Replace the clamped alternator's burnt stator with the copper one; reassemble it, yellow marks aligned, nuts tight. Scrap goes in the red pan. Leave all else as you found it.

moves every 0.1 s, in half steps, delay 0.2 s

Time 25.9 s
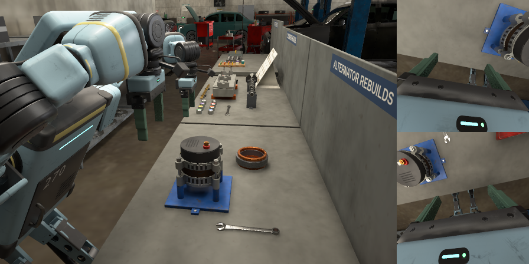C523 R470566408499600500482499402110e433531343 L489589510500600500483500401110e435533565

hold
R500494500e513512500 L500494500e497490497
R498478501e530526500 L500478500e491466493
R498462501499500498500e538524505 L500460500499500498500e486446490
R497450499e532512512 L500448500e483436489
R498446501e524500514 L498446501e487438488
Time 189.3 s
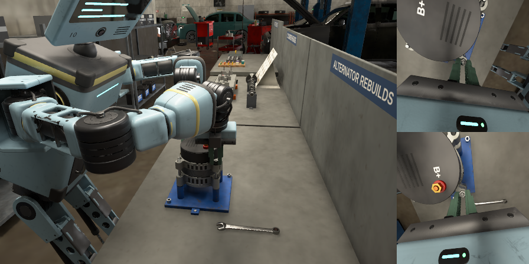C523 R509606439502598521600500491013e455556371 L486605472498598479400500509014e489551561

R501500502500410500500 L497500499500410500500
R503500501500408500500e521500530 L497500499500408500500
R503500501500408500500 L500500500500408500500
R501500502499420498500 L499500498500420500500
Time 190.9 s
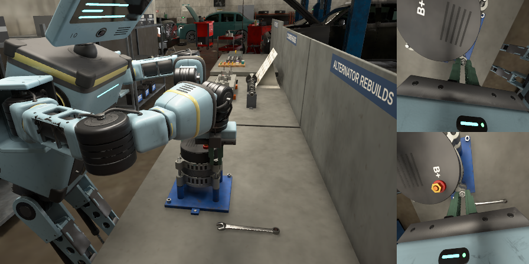C523 R509606439502598521599500488012e455557371 L486605472497598479401500511012e489551561

hold
R502500499500462500510e506496508 L500500500500462500510
R503500501500422500507 L498500501500422500507
R503500501500408500500 L497500499500408500500
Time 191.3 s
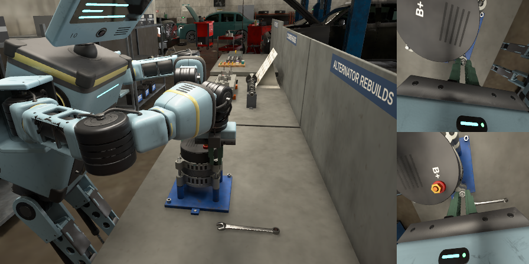C523 R510606439500598521600500498020e456556372 L486605472500598479400500501013e489550561

R501502502500406500500e521502530 L497502499500408500500
R501500502500406500500 L499500498500408500500
R501498502500412500500 L497500499500412500500e499478471
R500502500500446500500 L498502501500444500500
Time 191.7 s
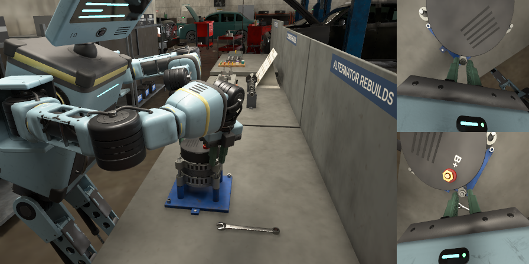C523 R510606439485598515572500569019e460557378 L485605472514598485427500431019e489546558

R502500499500480500481 L500498500500480500481
hold
R500498500499508498500 L500500500500508500500
R499500498499534498500 L502500499500534500500
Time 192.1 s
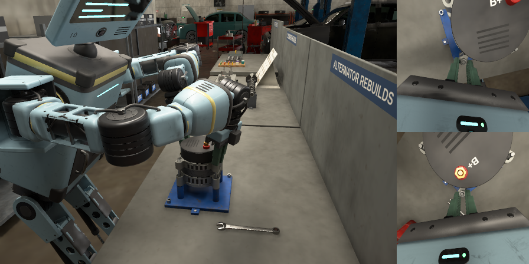C523 R510606439483598513561500580012e462557381 L485605472516598487439500420012e489544555

R499500498500560500500 L503500501500560500500
R497500499500574500500e482494473 L503500501500574500500
R497500499500578500500 L502500499500578500500
R497500499501578502500 L502500499500578500500e500512513
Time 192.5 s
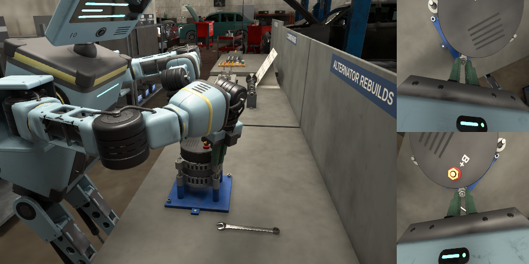C523 R510606439489598518586500552012e459557377 L485605472511598482415500448012e489547559

R498500501501572502500 L502500499500572500500
R500500500500544500500 L502500499500548500500
R500500500500516500500
hold
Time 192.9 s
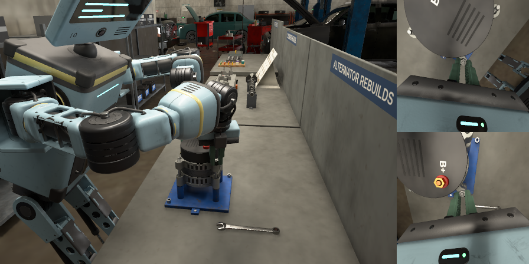C523 R509606439498598521600500507012e456556372 L486605472501598479400499492013e489549561

hold
R503500501500462500510
R503498501500422500507e518500523
R503498501500406500500
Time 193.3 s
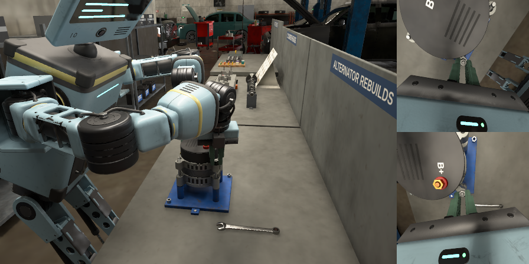C523 R510606439495598520597500524018e457557373 L486605472501598479400499494013e489549561

R503500501500408500500
R501502502500408500500e520500532
R501500502500412500500
R501498502500446500500
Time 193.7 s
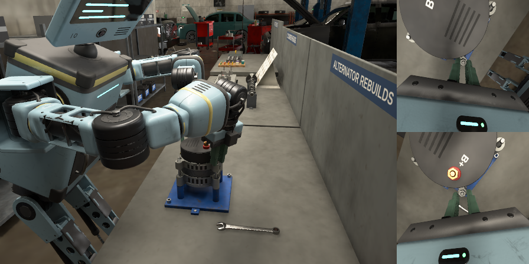C523 R510606439484598514566500575019e462557380 L486605472501598479400499494013e489549561

R501502502500482500481
hold
R500500500500508500500
R499500498500540500500
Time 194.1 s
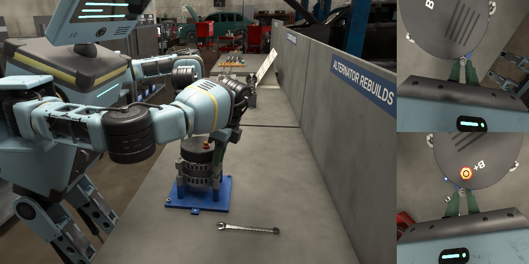C523 R510606439481598510546500589013e463557383 L486605472501598479400499494013e489549561

R499500498500576500500e481498469
R499500498500592500500
R497500499500596500500
R497500499500596500500e478494468
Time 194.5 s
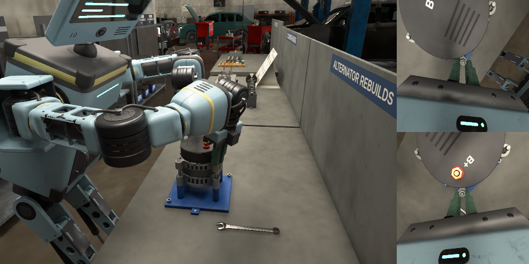C523 R510606439487598517581500559012e460557378 L486605472501598479400499494013e489549561

R497500499500592500500
R500500500501560502500
R500500500501524502500
hold
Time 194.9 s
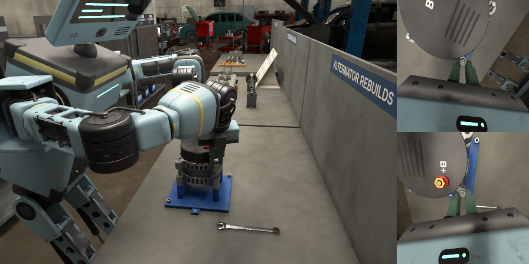C523 R509606439499598521600500503014e456556372 L486605472501598479400499494013e489550561

hold
R502500499500502500510 L500500500499502498510
R502500499500502500505 L500500500499502498506
hold
R500500500
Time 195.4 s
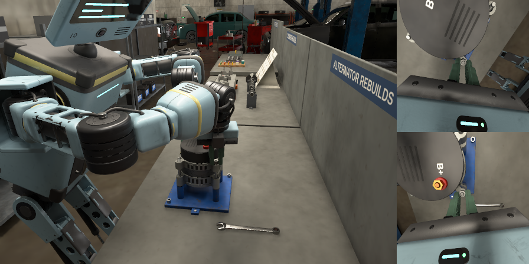C523 R510606439499598521600500502022e456556372 L486605472501598479400500494023e489550561

hold
R500498500 L500498500
R501494497 L500494504
R500484478 L498484523
R496476455500504500500 L500478547500504500500
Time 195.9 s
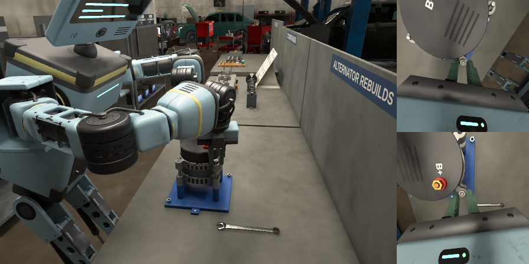C523 R510606439499598521600500501018e456556372 L486605472501598479400500495019e489549562

R479488434500522500500e457490452 L516488565500522500500e483496566
R460506426500540500506 L536504574501542502505
R432518446500552500500 L567516552501556502500
R408522476500560500500 L594522523500564500500e505548497
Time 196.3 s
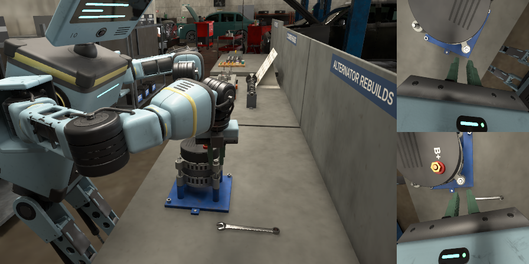C523 R507603428502598521600500490019e447555362 L488602483499598479400500506019e486549574

R396524506500564500500 L606524493502568499500e517548456
R394524529501564502500 L606526471502568499500e521534421
R406528544501560502500 L596528455499562498500e521520401
R419536553501556502500 L585534450499556498500
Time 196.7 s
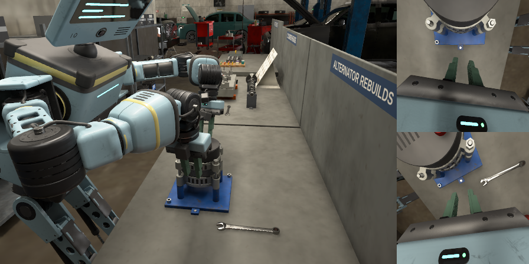C523 R487608425511598518585499448024e434556352 L508607487489598482414499551024e489558567

R436554551501546502500 L566554452501548497500
R466582539501530502500 L537584462501532497500
R492598524501516502500e528546520 L510602475501516497500
R504584513 L497586486
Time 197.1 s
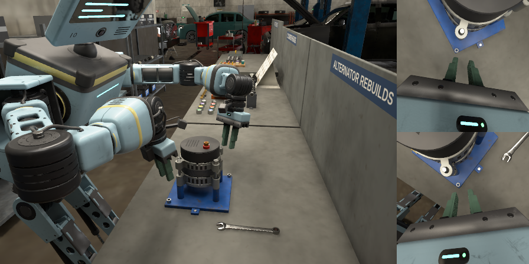C523 R471617435517598513561500421024e438561355 L524617477483598487439500579024e490564547

R505554506 L494554492
R501524502 L496524495e498506496
R500506500
hold
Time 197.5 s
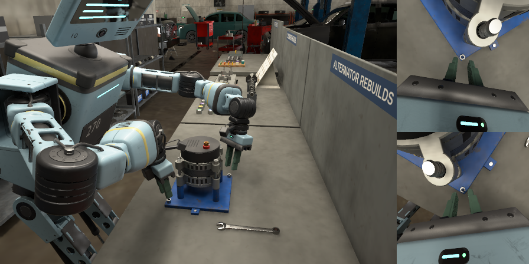C523 R471633438517598512557501418024e441568357 L524632474483598488443500582024e490571544

hold
hold
R500514500500502500497 L503514501500500500497
R500528500 L503528501500502500500
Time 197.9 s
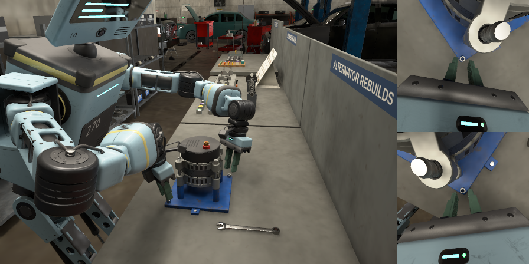C523 R471633438517598512557501418024e441568358 L524633474483598488443500582024e490571544

R500530500 L501532502
R502520499499500498500 L503522501
R500512500 L502512499
hold
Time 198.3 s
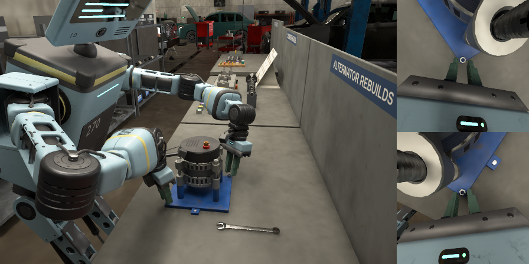C523 R471638438517598512557501418021e441571358 L524638474483598488443500582021e489574543

hold
R500500500500500500479 L499500503500500500479
hold
L500500500
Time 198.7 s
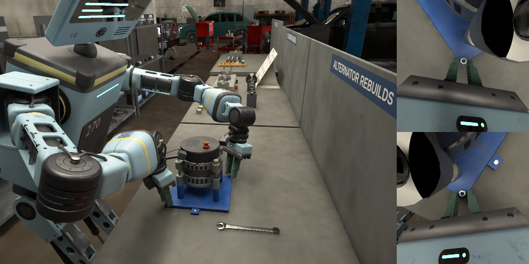C523 R471639438517598512557500417021e441571358 L524639474483598488443500582019e489574543

hold
hold
hold
hold
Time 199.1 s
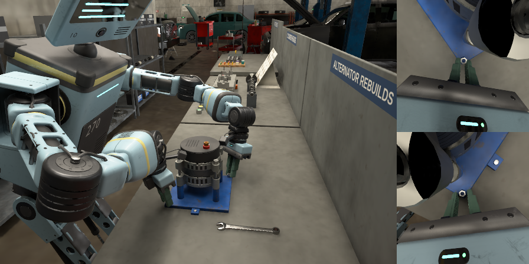C523 R471639438517598512557500418016e441571358 L524639474483598488443500582012e489574543

hold
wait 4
R497474499 L503472501
R496444497 L504444503500498500500
R496422497500492500500 L504422503500490500500
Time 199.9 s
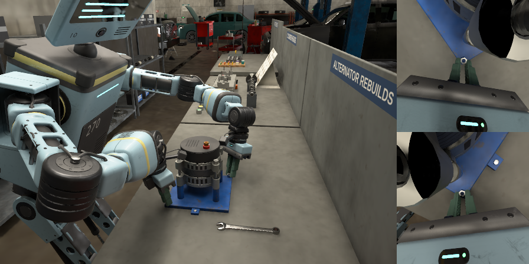C523 R471639438517598512557500417012e441570358 L524638474483598488443500582012e489573544

R496414497498480501500e493448490 L499414503500480500500e507452519
R498400496498464501500e490440489 L498398501500466500500e506442522
R502390499500450500500e487440491 L496390500501452502500e502442523
R510392502501440502500 L488392493498440501500e501444524
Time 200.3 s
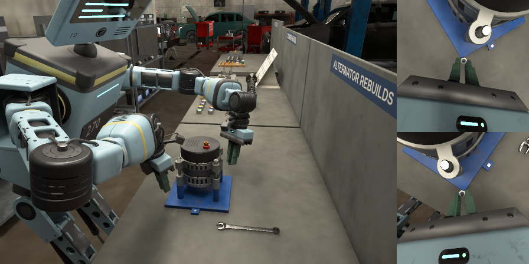C523 R471618437516598514568499427012e439559356 L525618475485598486432500573012e490563548

R519408506499432503500 L480406487498434501500e498450523
R535446521500426500500 L465446479501428502500e496466520
R546482531500424500500 L455484471501424502500e499482512
R542502526500440500500 L460502473500438500500e499490507
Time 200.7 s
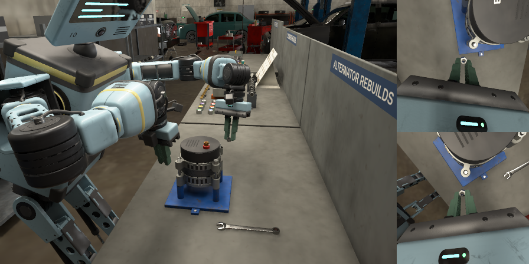C523 R474600438508598519592500461012e440551357 L521599473492598481408500539012e490553553

R530504516500458500500 L472502483498458501500e499490503
R515500508499478498500 L486498489498478501500e499492498
Le501502497
hold
